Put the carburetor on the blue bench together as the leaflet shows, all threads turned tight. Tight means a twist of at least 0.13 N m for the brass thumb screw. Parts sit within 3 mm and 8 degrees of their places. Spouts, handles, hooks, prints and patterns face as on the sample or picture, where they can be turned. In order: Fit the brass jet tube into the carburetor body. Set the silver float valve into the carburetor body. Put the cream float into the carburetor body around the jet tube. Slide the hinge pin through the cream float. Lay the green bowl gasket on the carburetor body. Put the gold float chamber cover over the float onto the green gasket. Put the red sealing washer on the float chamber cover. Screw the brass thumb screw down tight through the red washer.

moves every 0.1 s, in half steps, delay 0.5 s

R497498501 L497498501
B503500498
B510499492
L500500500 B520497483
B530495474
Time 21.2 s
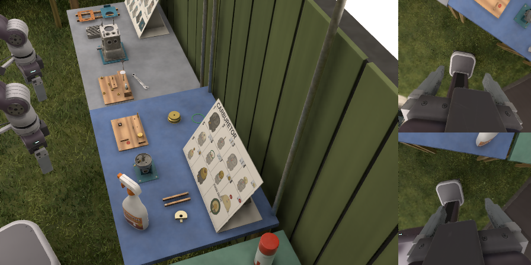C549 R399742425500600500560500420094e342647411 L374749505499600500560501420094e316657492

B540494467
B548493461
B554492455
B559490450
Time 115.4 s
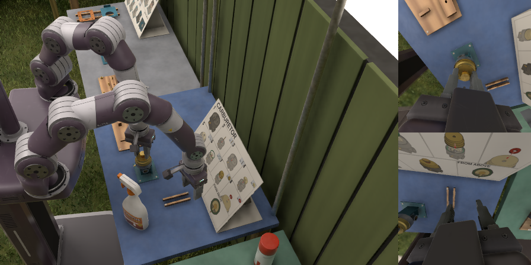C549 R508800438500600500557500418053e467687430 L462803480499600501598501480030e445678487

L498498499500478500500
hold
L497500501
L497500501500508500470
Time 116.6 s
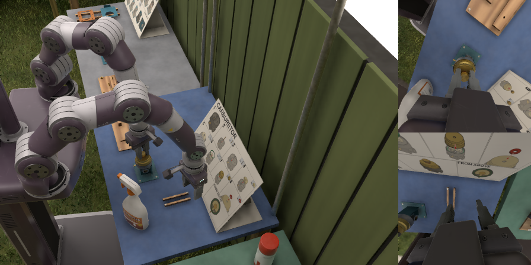C549 R508800438500600500557500418053e467687430 L462803480500600501589500546019e444678487

L496498500501610503500
L496498500501612503500
L496498500501612503500
L495500502502612501500
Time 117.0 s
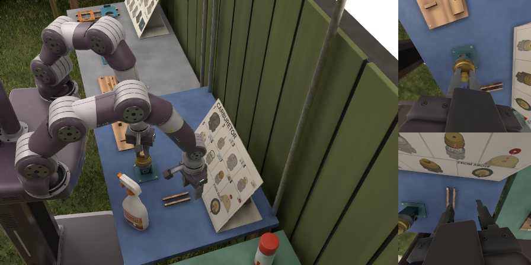C549 R508800438500600500557500418053e467687430 L462803481500600501594500465019e445678487

L495500502502610501500
L495500502502610501500
L495500502504612502500
L495500502504610502500
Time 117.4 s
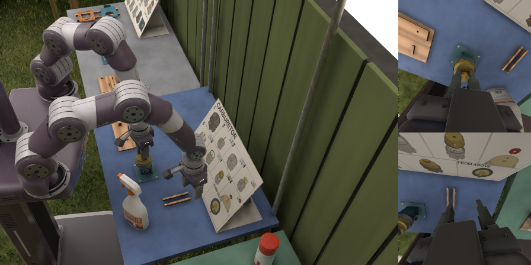C549 R508800438500600500557500418053e467687430 L462803480500600501537501407019e445678487

L495500502502610501500
L495500502502610501500
L495500502502612501500
L496500503502612501500
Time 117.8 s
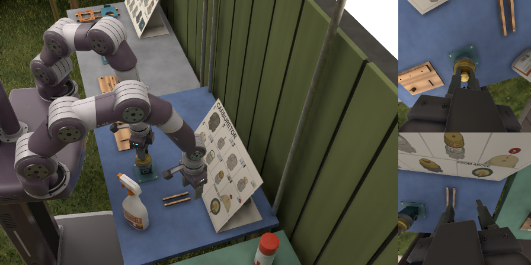C549 R508800438500600500557500418053e467687430 L462803480500600500466500406019e446678487

L496500503502610501500
L496500503502612501500
L496500503502612501500
L496500503502610501500
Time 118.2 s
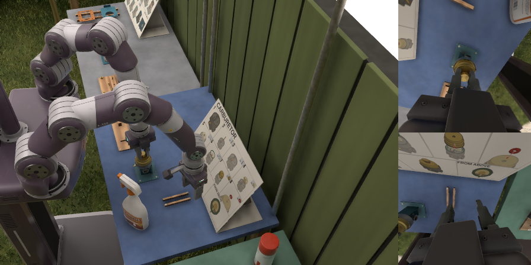C549 R508800438500600500557500418053e467687430 L462803480500600500408500462019e446678486

L496500503502610501500
L496500503502610501500
L497500501502610501500
L497500501502604501500
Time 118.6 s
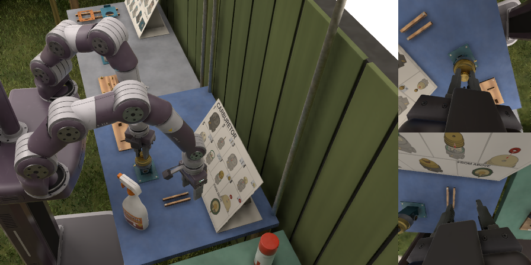C549 R508800438500600500557500418053e467687430 L462803480500600501415499553019e447678486

L497500501502566501500
L497500501500514500511
L497500501500456500500
L500498500500412500500
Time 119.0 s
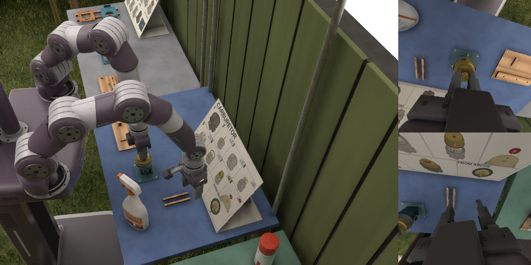C549 R508800438500600500557500418053e467687430 L462803480500600501482499598019e448678485

L500498500500394500500
L498498499500390500500
L498498499500388500500
L500498500498388499500
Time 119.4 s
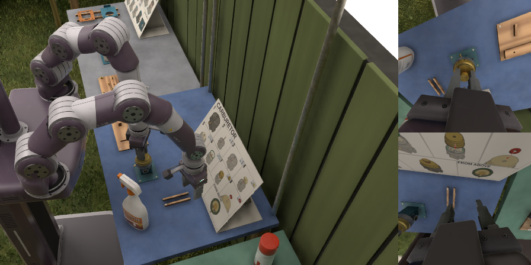C549 R508800438500600500557500418053e467687430 L461803480500600501515499599030e448678485

L499498502499390497500
L499498502501392498500
L497500501500390500500
L497500501500388500500
